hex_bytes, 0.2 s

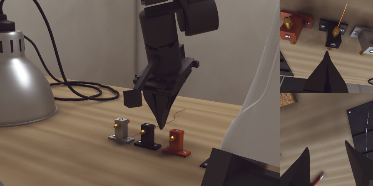R 294 134 479, -4 100 -4, -76 -1 66, 75. L 40 220 686, 18 93 33, -84 -2 54, 0. Camera 1050, 0 23 97, 100 0 0

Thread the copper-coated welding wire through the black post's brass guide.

80080080080080080000083E80A7D980F7F97FDFFF
